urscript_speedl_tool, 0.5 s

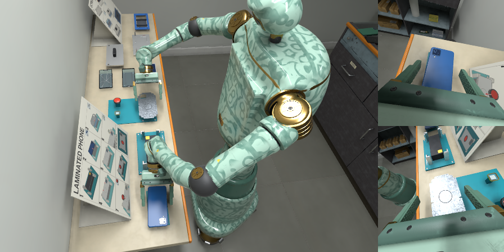R -135 951 939, 12 68 -72, -99 0 -16, 110. L -53 981 415, 6 67 -74, -100 -1 -9, 94. Base. Camera 1035, 5 78 63, 100 -7 0

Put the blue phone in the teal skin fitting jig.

speedl(in_tool([0.000, 0.000, 0.000, 0.00, 0.00, 0.00]), a=5) # right
rq_move(0) # right
speedl(in_tool([-0.035, -0.002, 0.030, 0.01, -0.01, 0.00]), a=5) # left
rq_move(37) # left
set_base([0.000, 0.000, 0.000])
